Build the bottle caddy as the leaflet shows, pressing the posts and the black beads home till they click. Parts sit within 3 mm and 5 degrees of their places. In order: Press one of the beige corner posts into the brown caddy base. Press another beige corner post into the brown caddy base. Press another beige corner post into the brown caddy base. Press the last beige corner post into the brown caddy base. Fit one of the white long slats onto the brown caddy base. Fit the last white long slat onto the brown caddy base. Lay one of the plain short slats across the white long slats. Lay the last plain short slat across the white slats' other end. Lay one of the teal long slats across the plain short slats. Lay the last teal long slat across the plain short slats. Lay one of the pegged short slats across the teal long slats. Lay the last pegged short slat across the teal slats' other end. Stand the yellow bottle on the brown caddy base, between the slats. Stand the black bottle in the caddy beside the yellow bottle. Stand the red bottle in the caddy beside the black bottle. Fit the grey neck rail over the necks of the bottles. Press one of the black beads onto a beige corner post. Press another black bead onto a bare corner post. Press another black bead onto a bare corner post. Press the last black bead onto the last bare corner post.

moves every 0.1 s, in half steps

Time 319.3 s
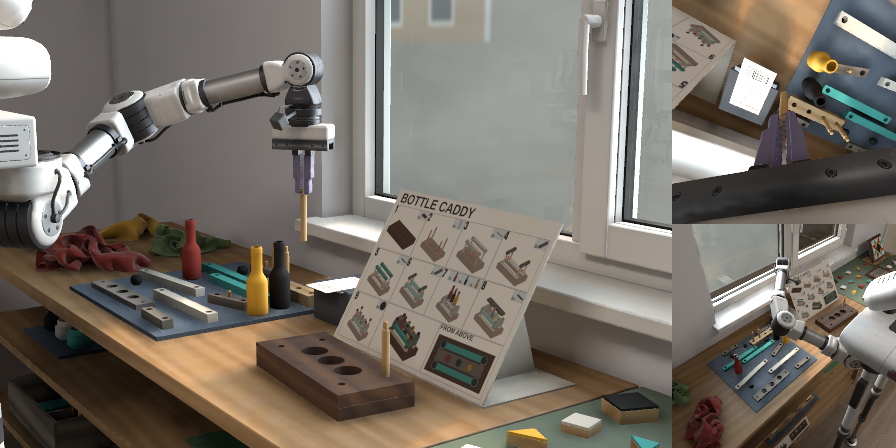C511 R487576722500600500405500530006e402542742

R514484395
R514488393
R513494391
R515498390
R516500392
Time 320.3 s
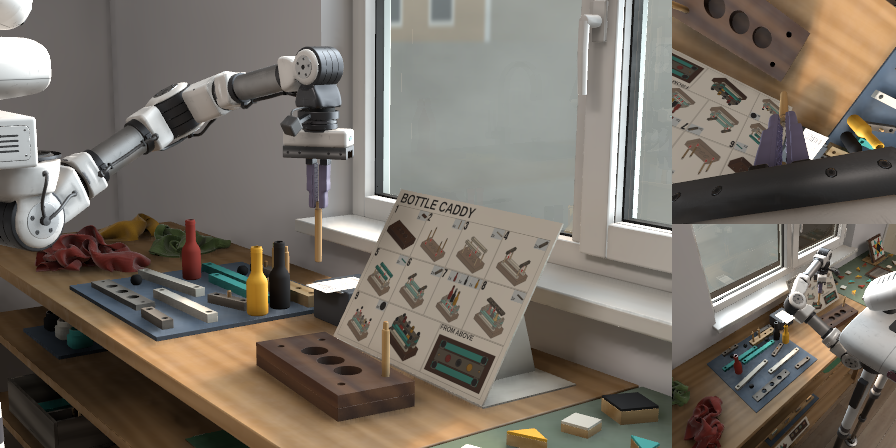C511 R495574664500600500405500530006e428537723

R513500391
R513502391
R514506393
R514510393
R514514393
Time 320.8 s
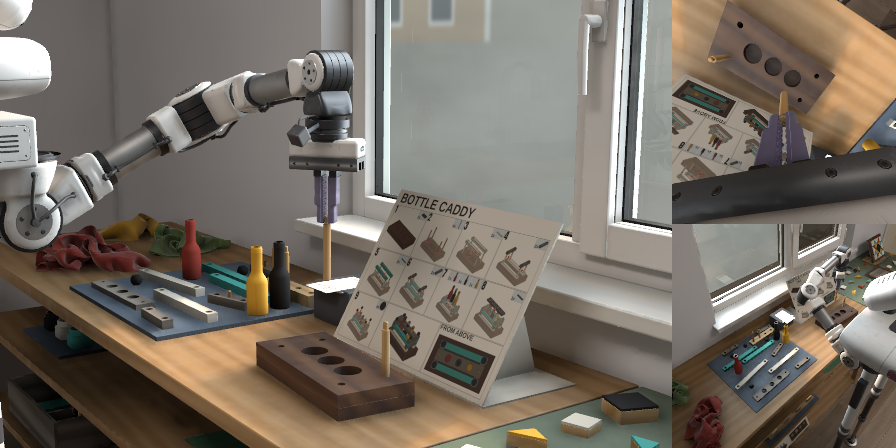C511 R499575638500600500405500530006e441536704

R514520393
R514526395
R513532399500500498500
R512546405
R511564416
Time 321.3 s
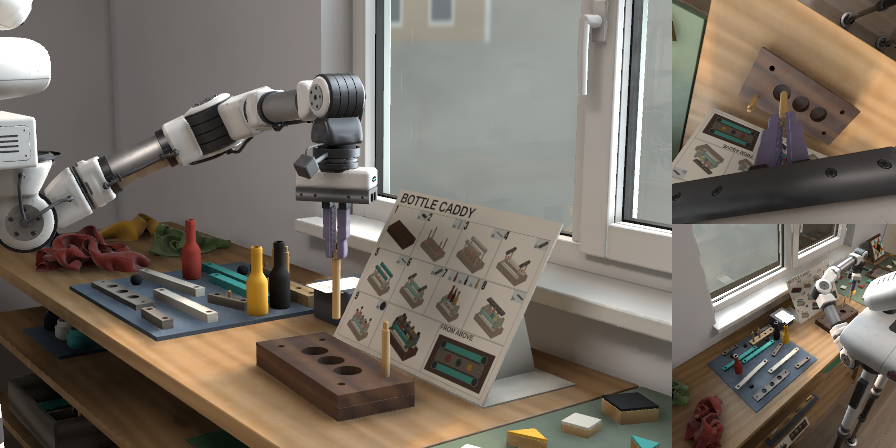C511 R503585608500600500405500530006e451540682

R509582439
R506588460
R502570481
R501546494
R500524500
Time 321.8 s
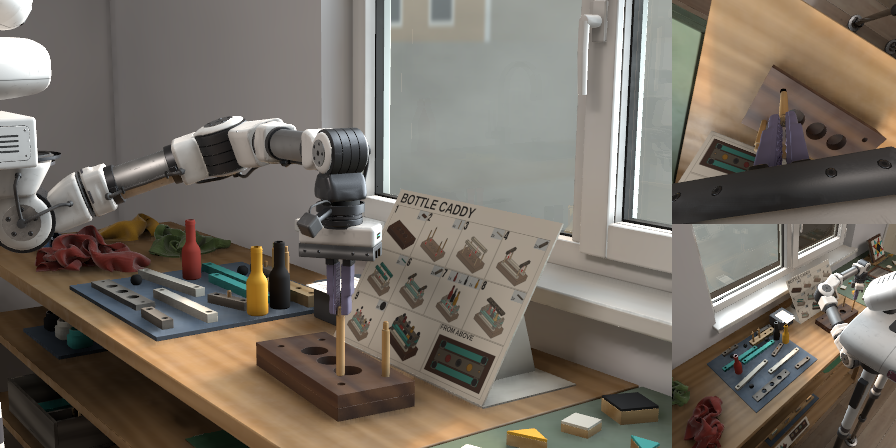C511 R504601600500600500405500530006e456549676

hold
hold
hold
R500504500
R502510500498500502500
R502514500
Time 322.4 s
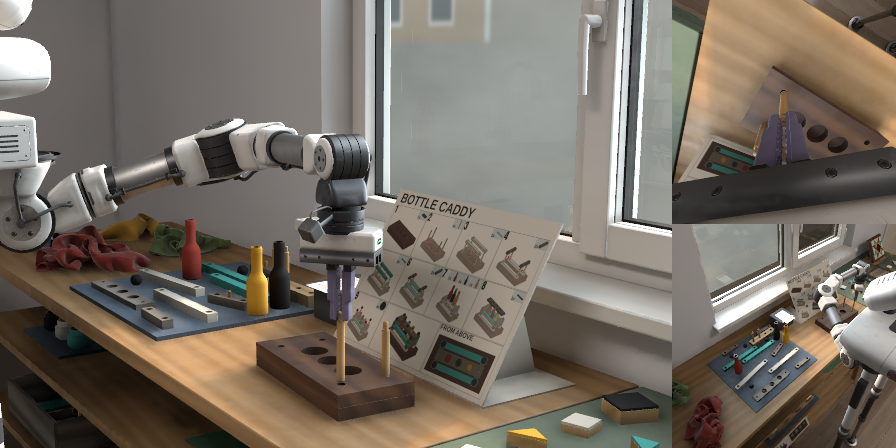C511 R504604600499600499405500530006e456550677

R500516500
R500518500
R500520500
hold
R500504500
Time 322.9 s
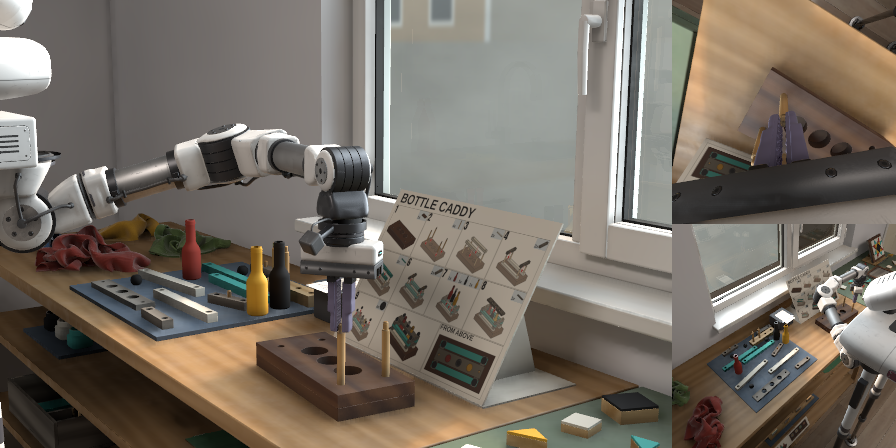C511 R504608600499600499405500530006e456552677

hold
hold
R500506500
R500512500
R500516500
R500516500
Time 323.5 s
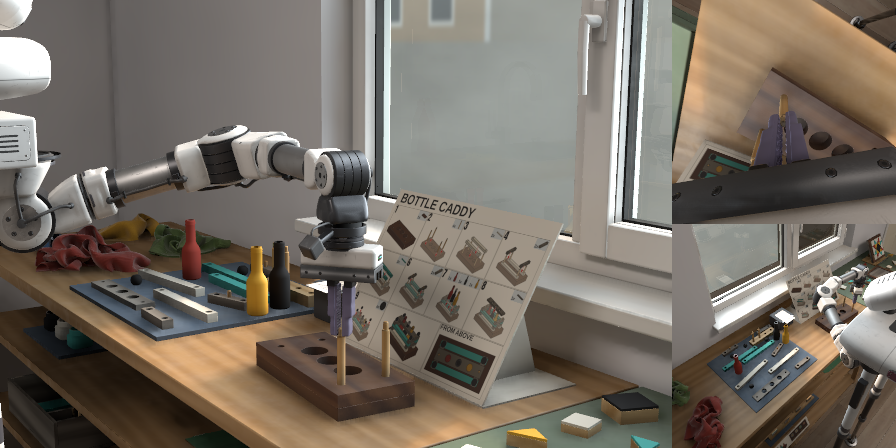C511 R504609600500600499405500530006e457553677

R500520500
R500524500
hold
hold
R500512502
R500504502
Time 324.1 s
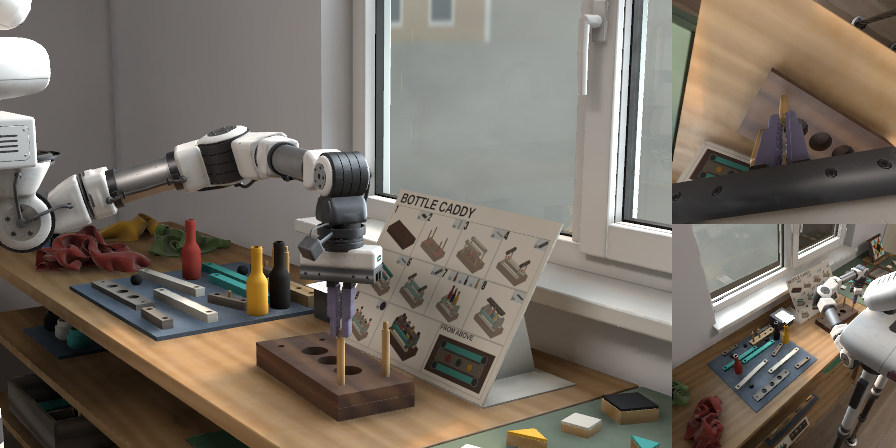C511 R504610600500600499405500530006e457553678

R500498500
R500494500
R500492500
hold
hold
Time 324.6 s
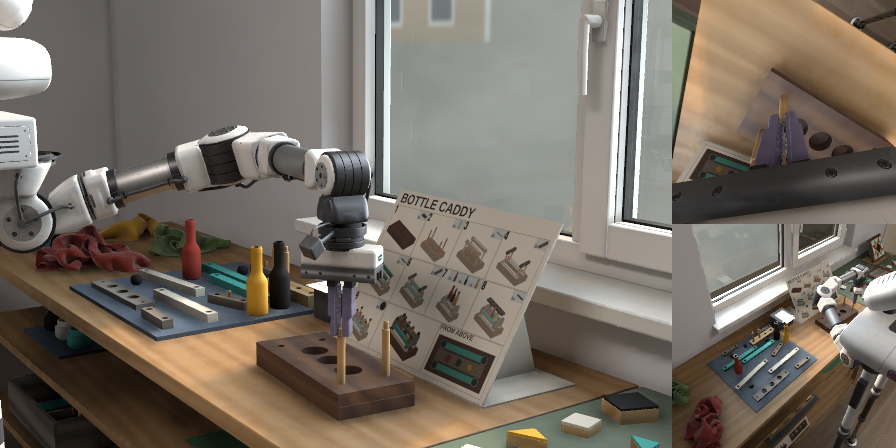C511 R504610600499600499405500530006e457553677

hold
R500498500502500500518
R500500500
R500498500500500500500
hold
hold
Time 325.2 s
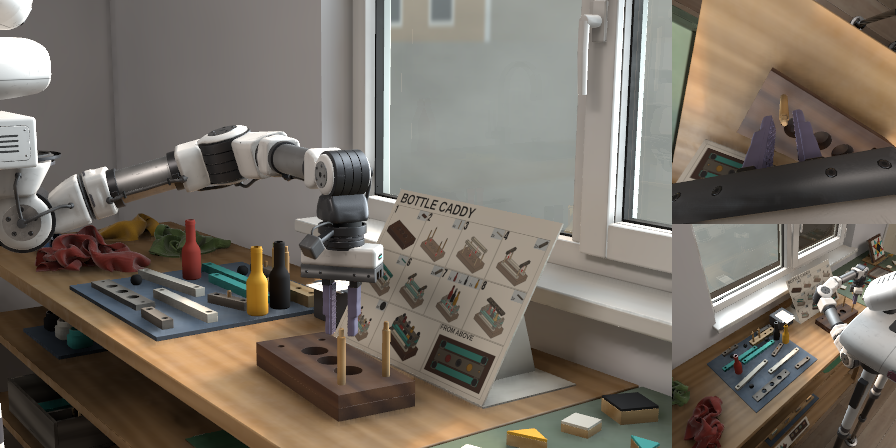C511 R504609600500600499405500530024e457553677

hold
hold
R498502500
hold
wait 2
R500484500
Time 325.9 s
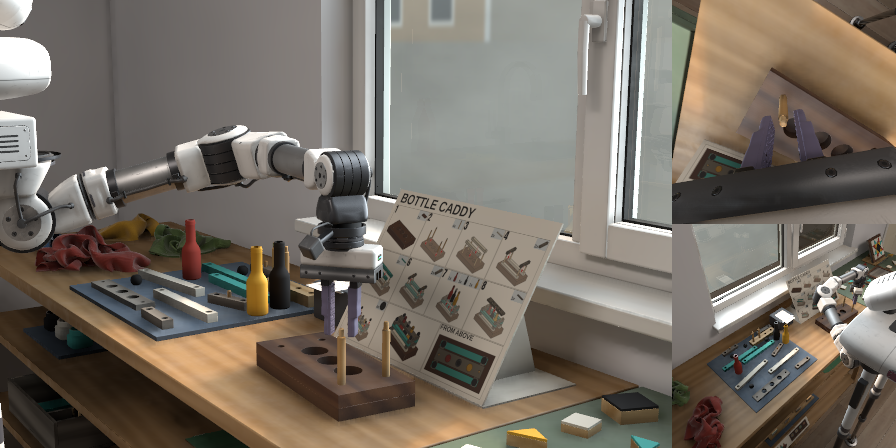C511 R504609600499600499405500530024e457553677

R501466504
R496446521
R494436546
R488456576
R484482598
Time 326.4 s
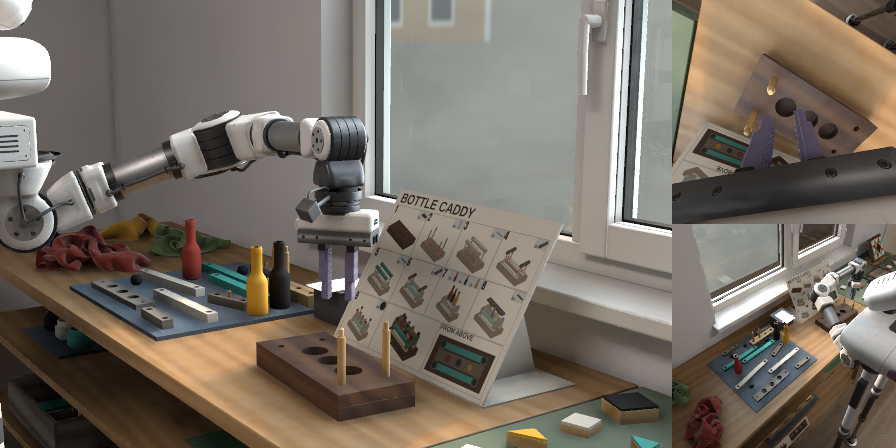C511 R502597609500600499405500530024e453547685

R482498606
R482500606
R482502606e455490587
R482502608
R482502608
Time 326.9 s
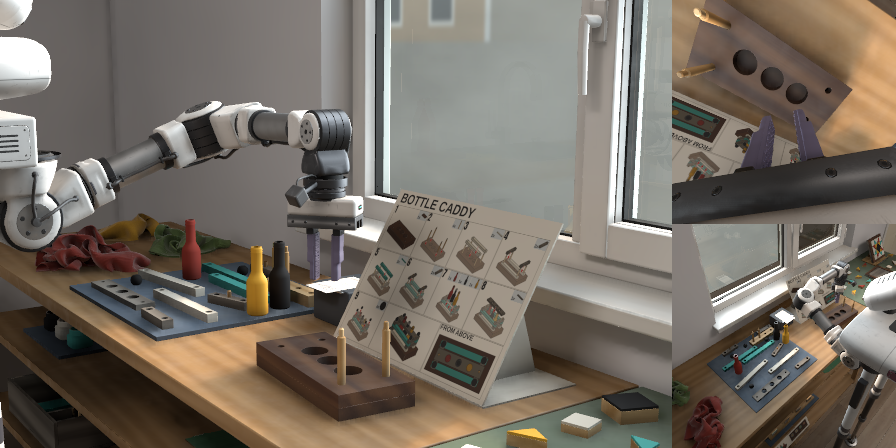C511 R498597638500600499405500530024e442545710

R482502608
R484500606
R482500606
R482502606
R484502608
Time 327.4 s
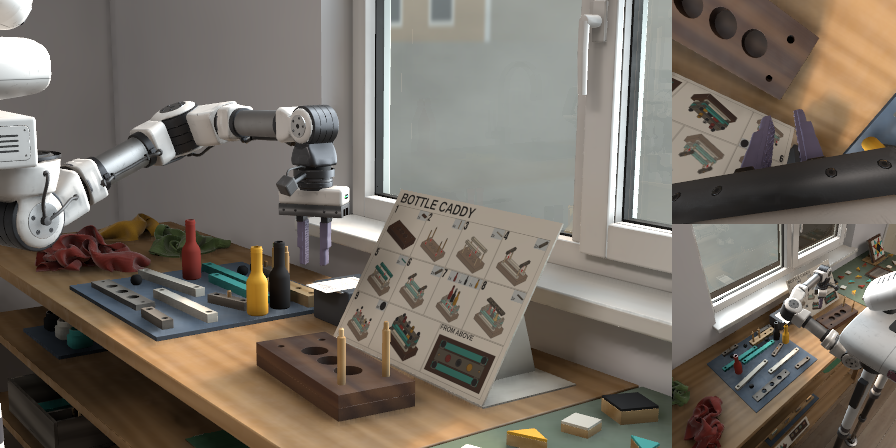C511 R493597664500600499405500530024e427546729

R484502608
R482502606
R482500606
R482500606
R484502608
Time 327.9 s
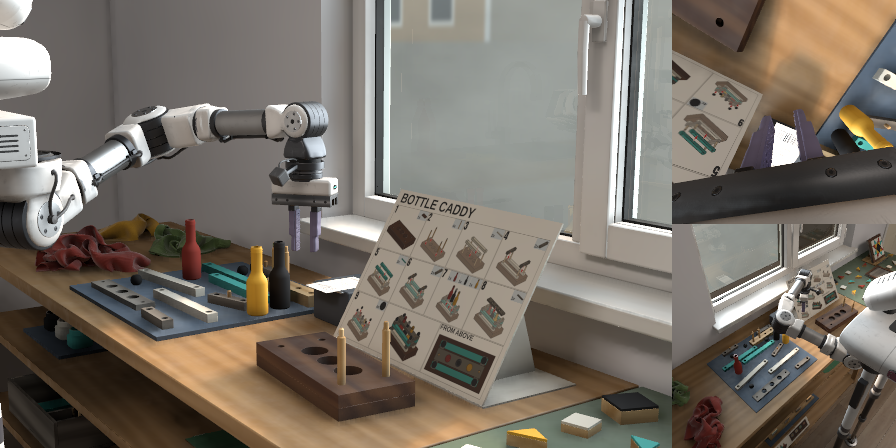C511 R488598695500600499405500530024e410549741

R484502608
R482502606
R482500606502500500500
R482500606
R484502606
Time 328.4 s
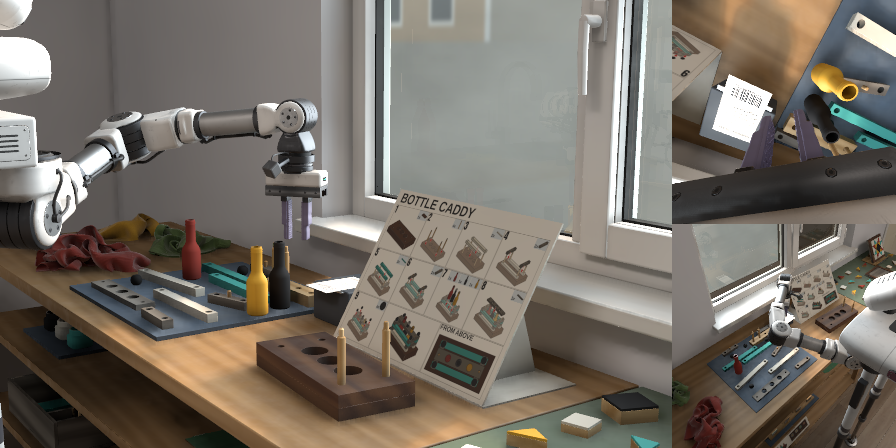C511 R484598721500600500405500530024e397552748

R484502606
R482502608
R482502608
R484502604
R485512593
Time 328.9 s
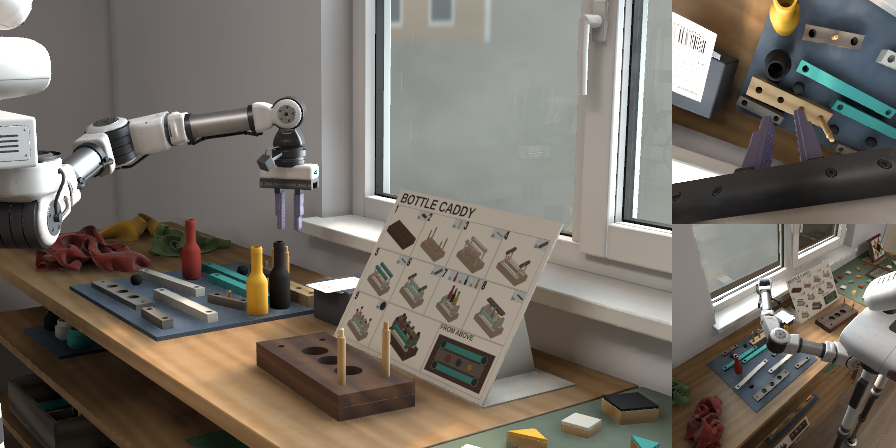C511 R478599753500600500405500530024e389555751

R488522578
R492530549
R496532521
R501522504
hold
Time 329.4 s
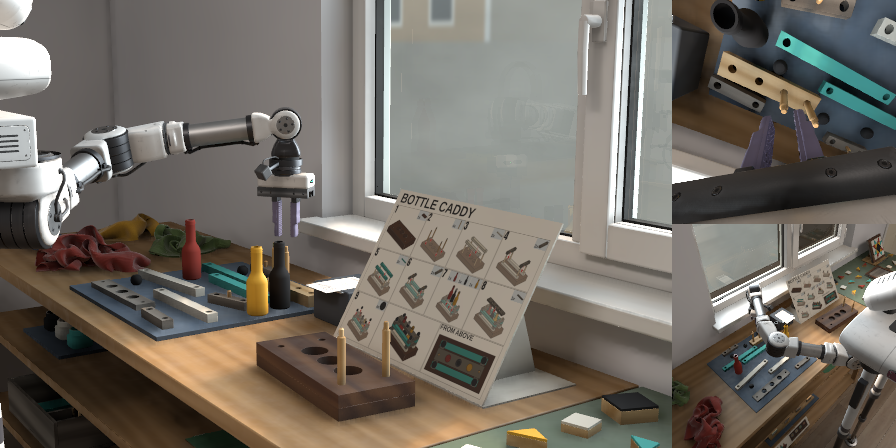C511 R476605764500600500405500530024e388559752

hold
hold
R500514498
R498530498
R498536500
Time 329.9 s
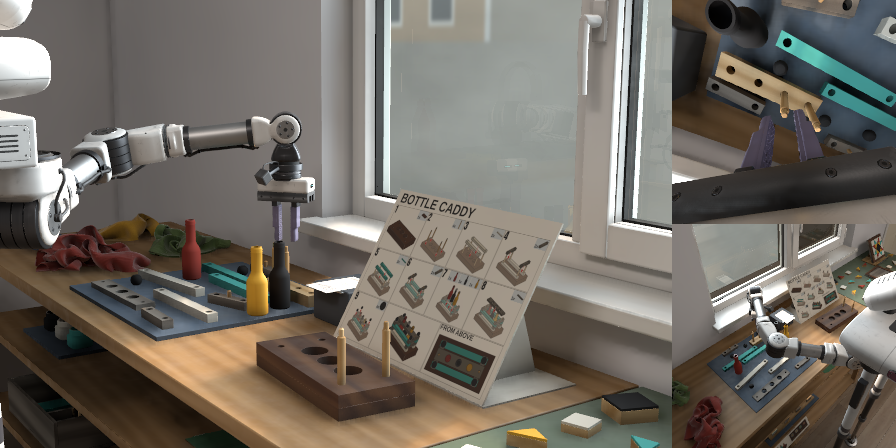C511 R476608764500600500405500530024e387560752

R500532500
R500520500
hold
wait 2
R500500500500500500476
hold
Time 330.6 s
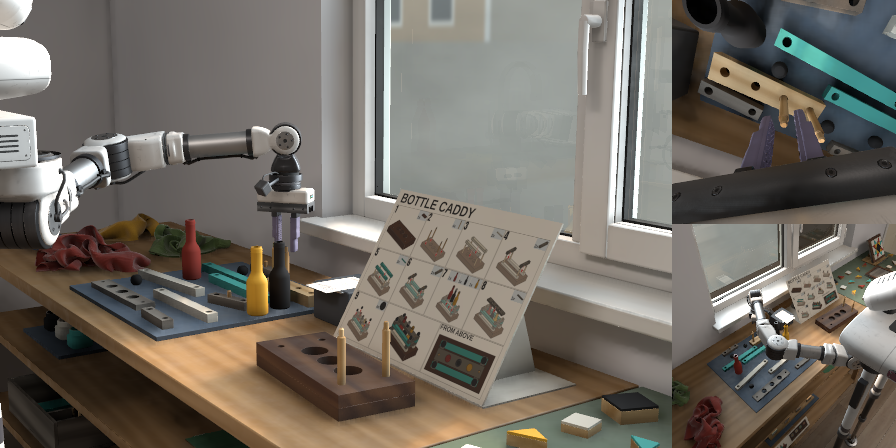C511 R476613764500600500405500530024e387563753

hold
hold
hold
hold
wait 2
R500484500
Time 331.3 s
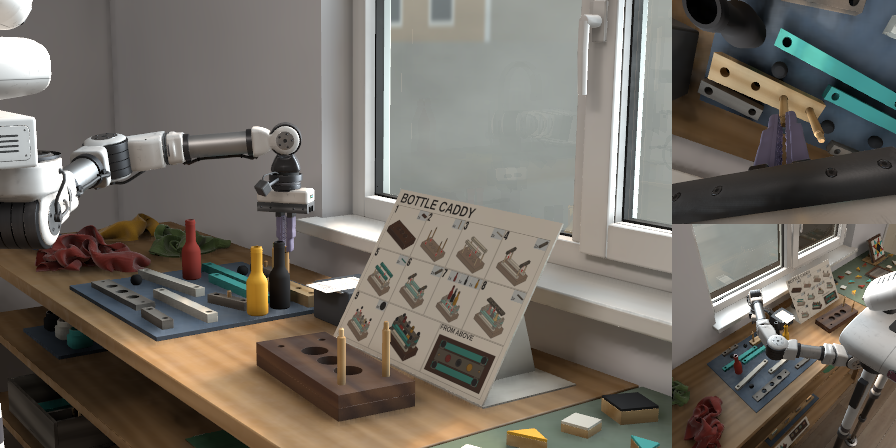C511 R476613764500600500405500530006e387563753

R500462500
R502430498
R503408493500502500500
R504398481500506500500
R505396468500508500500
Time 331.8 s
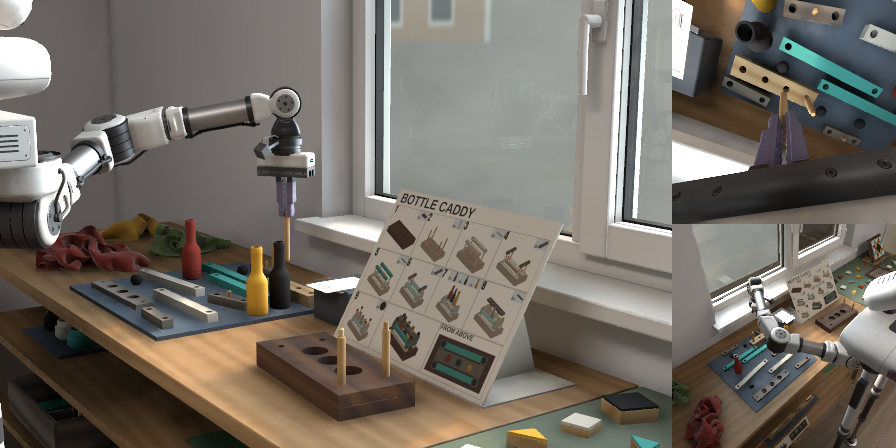C511 R477591761500600500406500533006e389553750

R510402451500514500500
R512414434500518500500
R513428419500520500500
R516442411498522500500
R518466402498522502500
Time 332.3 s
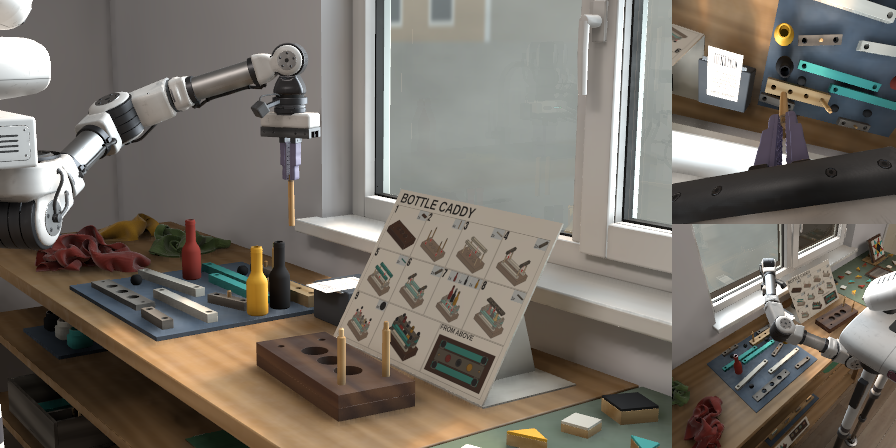C511 R480571741500600500413500549006e394542745

R520490395500522502500
R520512391500522500500
R520524393498522498500
R518530396498520500500
R518530396498520500500e539502483
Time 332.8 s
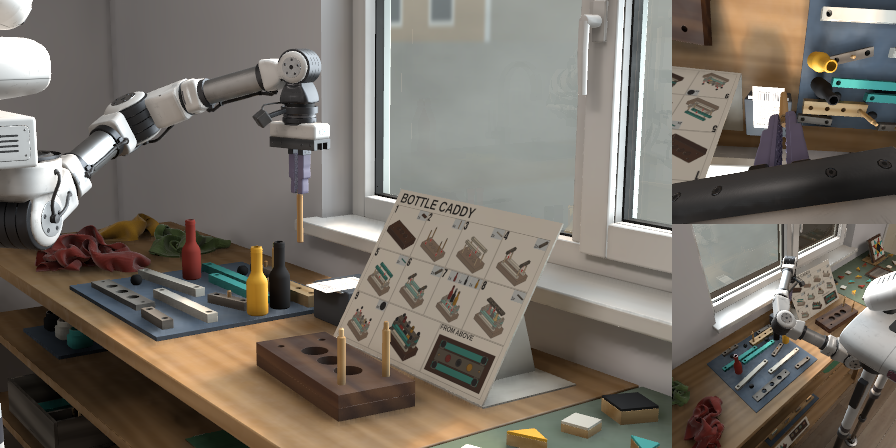C511 R486576713500600500424500565006e403542742

R520530393500520500500
R518528394500520500500
R518528394498520500500
R518530396498520500500
R520530395500520498500
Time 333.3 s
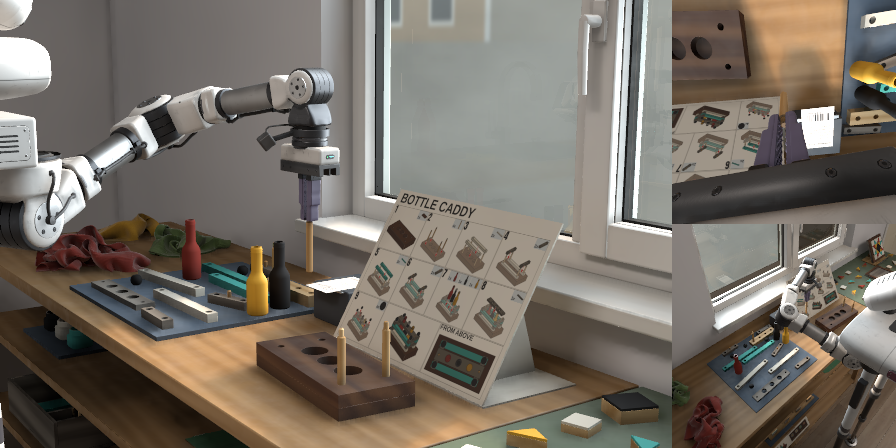C511 R491583687499600500436500577006e417543735

R520528395500520498500
R518528396498520500500
R517534398498520500500
R516550413500518500500
R514564432500514498500
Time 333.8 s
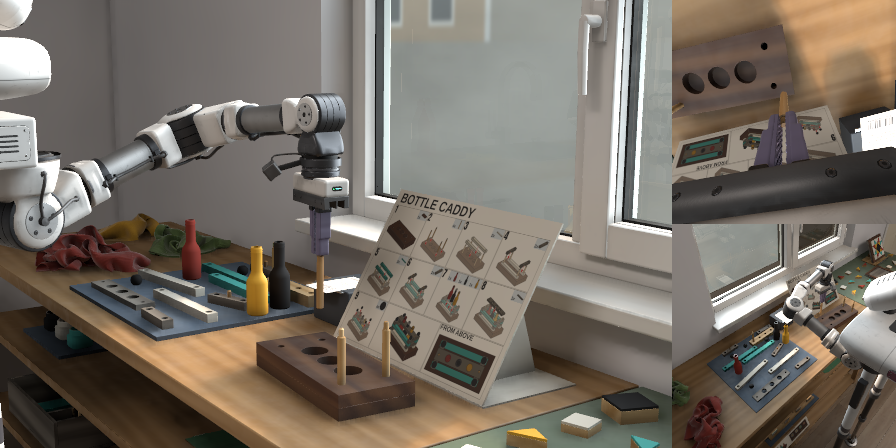C511 R496592660499600500451500587006e433547723

R508560461
R501544485
R499522496
R500508500500500500500
hold
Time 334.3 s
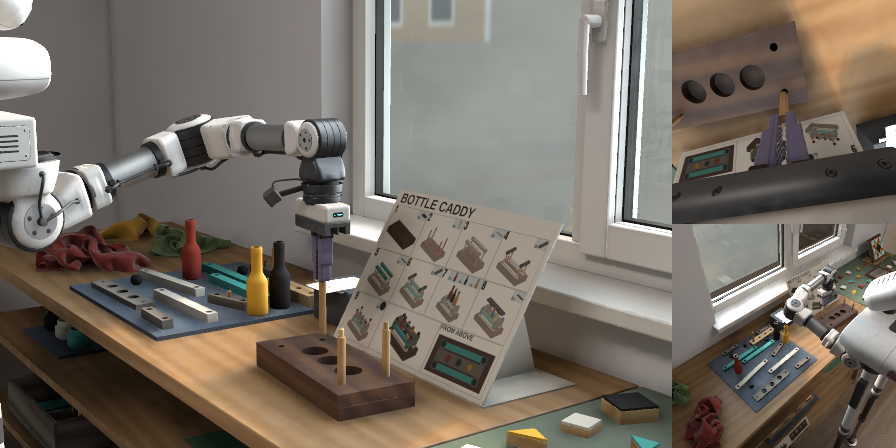C511 R497602655500600500454500589006e436551722

hold
R498504500
R498510500
R498516502
R498516502500500502500
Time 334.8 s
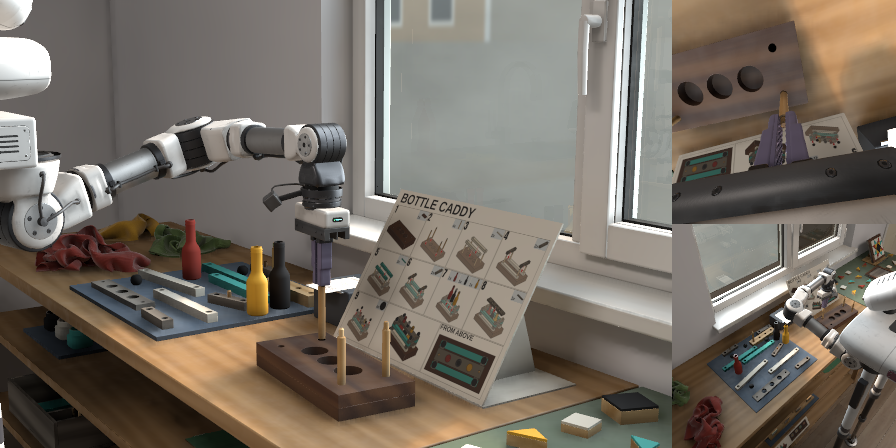C511 R496605656500600500454500589006e436552722

R500518500
R500520500
R500514500
hold
hold
R500506500
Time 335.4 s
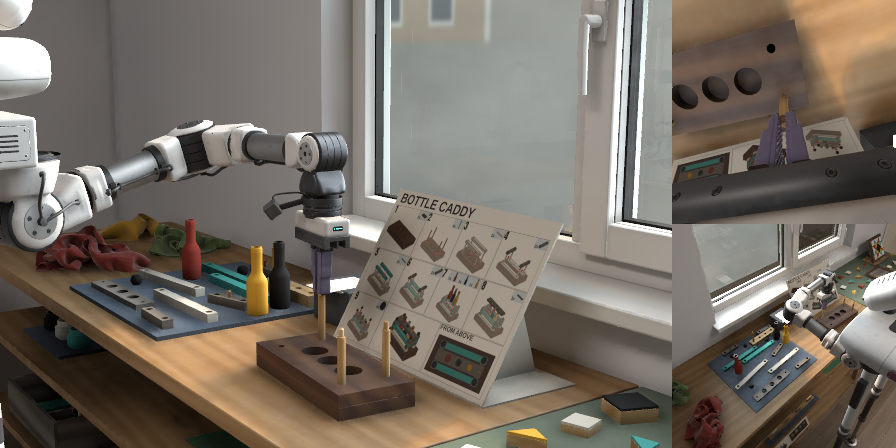C511 R496608656499600500454500589006e436554723

R500512500
R500516500
R500516500
R500520500
R500524500
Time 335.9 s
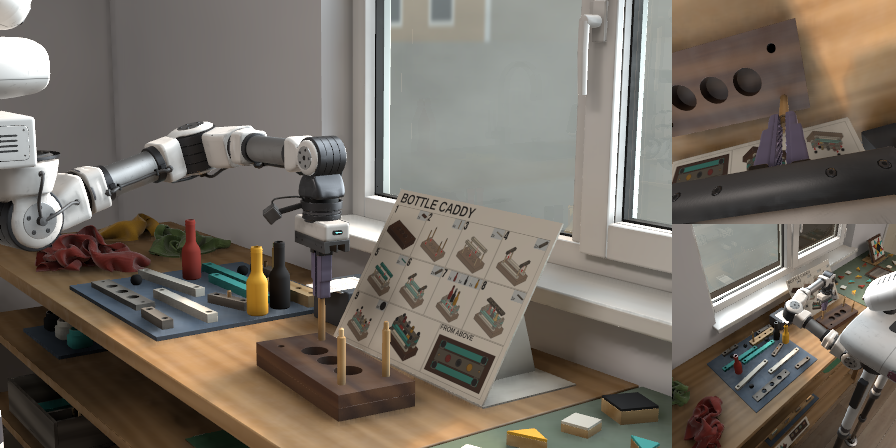C511 R496610655500600500454500589006e436555723

R500524502
hold
hold
R500512502
R500502502
R500498502
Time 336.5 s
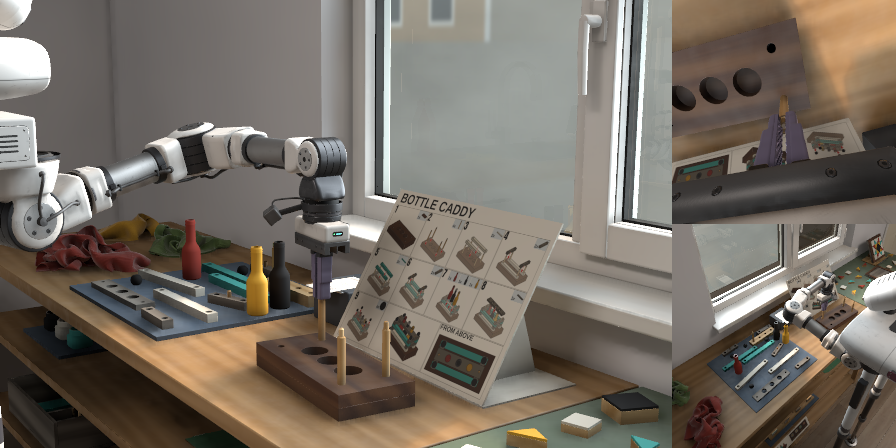C511 R496610655500600500454500589006e436555723

R500494500
hold
hold
R500496500500500500518
R500498500
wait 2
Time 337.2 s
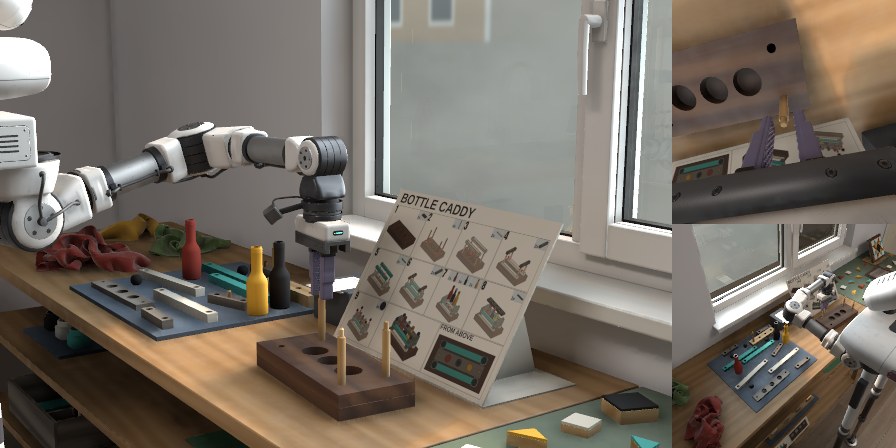C511 R496609655500600500454500589024e436555723

hold
hold
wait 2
R500486500
R499466504
R495446524500494500500
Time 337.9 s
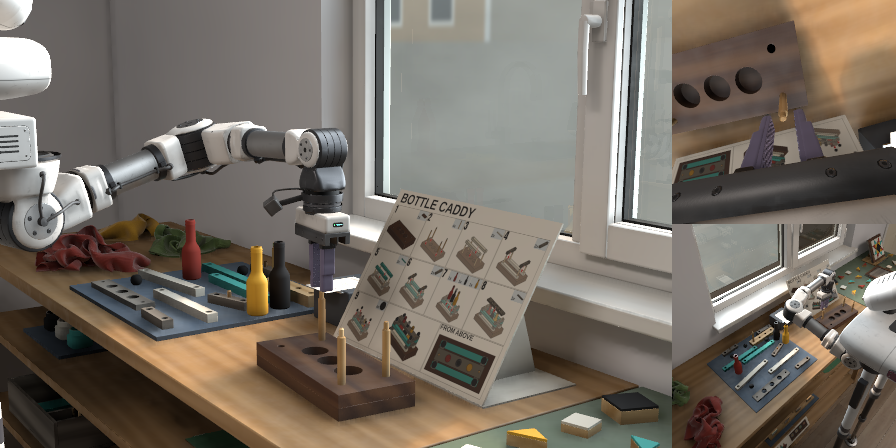C511 R496605656499600500453500589024e436553722

R490438549500490500500
R482456578500484500500
R478484597500480500500
R476498607500478500500
R476502607502476500500e429496552
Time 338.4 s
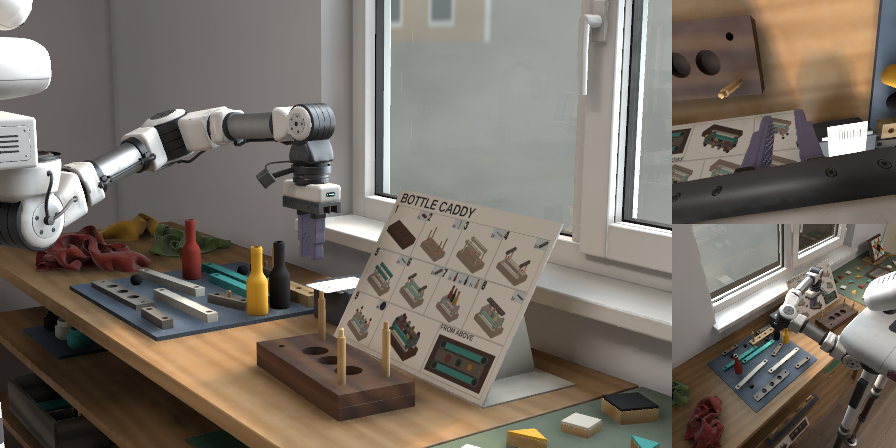C511 R492597676500600499441500581024e422550734

R476502607502476500500e432496545
R478502607500478502500e433502541
R478502607500478502500
R478502607500478500500
R476500607500478500500
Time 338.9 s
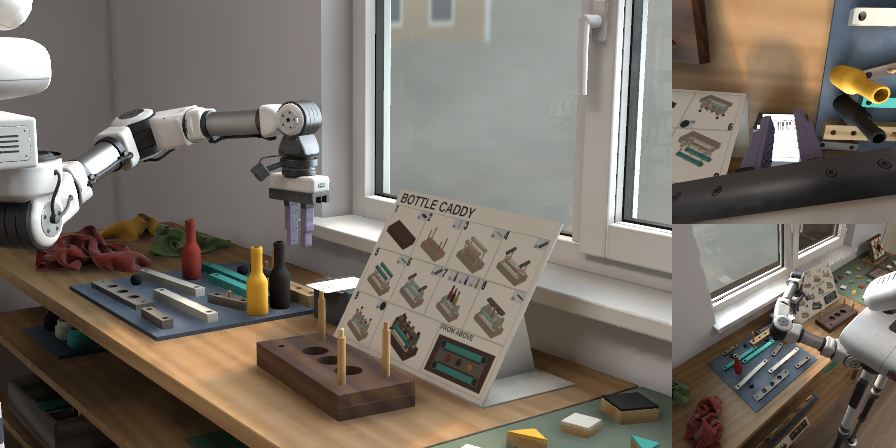C511 R485598708500600499424500565024e405550744

R476500607500476500500
R478502607502476500500
R478502607502478500500
R476502607500478500500
R476502607500478500500
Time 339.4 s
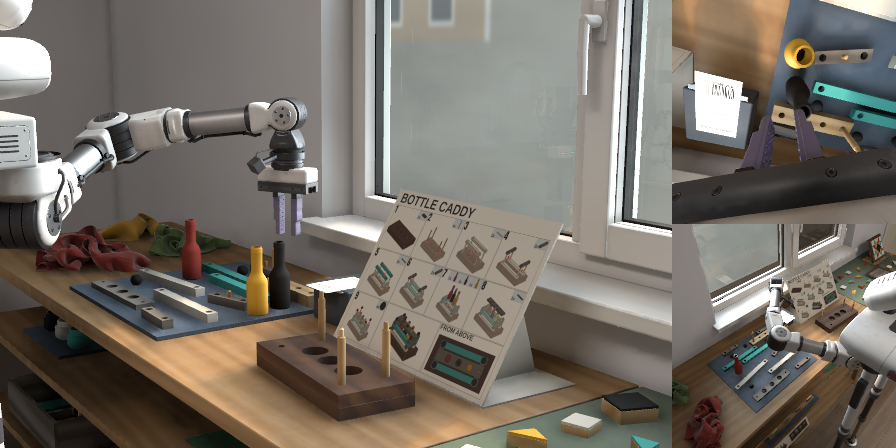C511 R478598737500600499412501547024e391552750

R476502607500478500500
R478500607502476502500
R478500607502476502500
R477502603502478500500
R479514594500480500500
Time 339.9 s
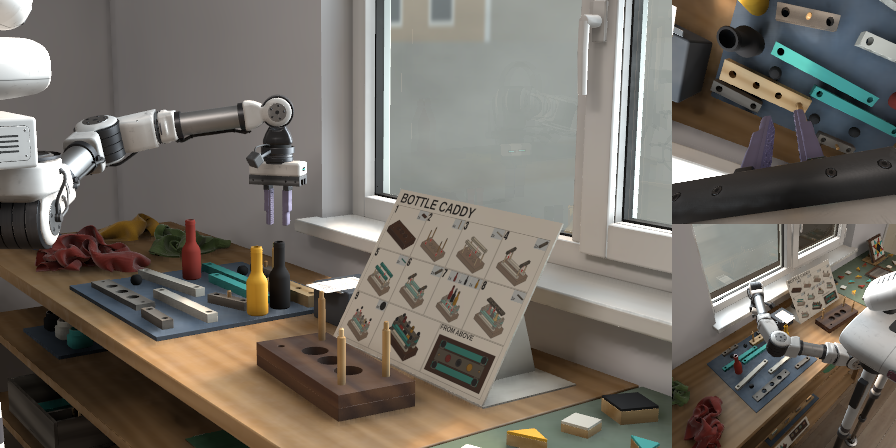C511 R472599765500600500404500528024e384554751

R482524580500484500500
R490532549502490500500
R496532521
R499520504
hold
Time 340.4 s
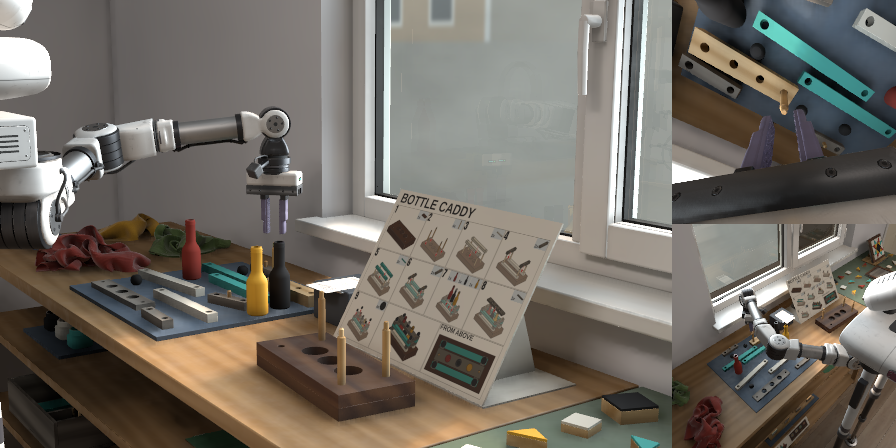C511 R470605774500600500402500522024e383558753

hold
hold
R500516500
R500530500
R500536500
R500532500
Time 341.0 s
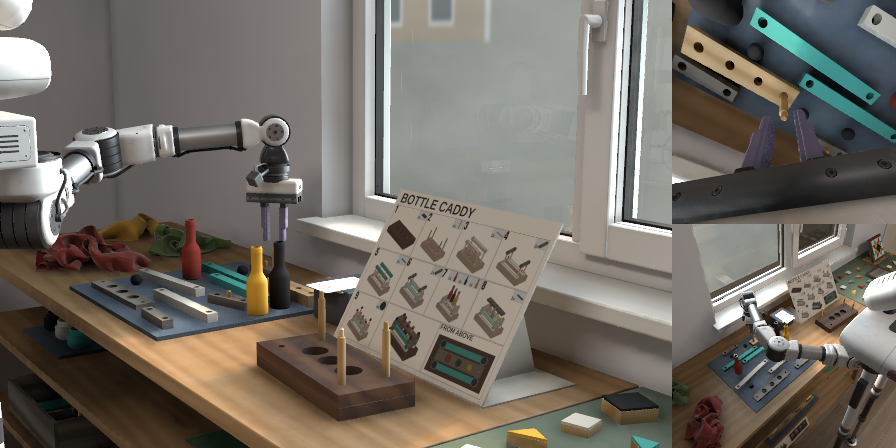C511 R470610774500600500402500522024e382560753

R500520500
hold
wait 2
R500500500500500500476
hold
hold
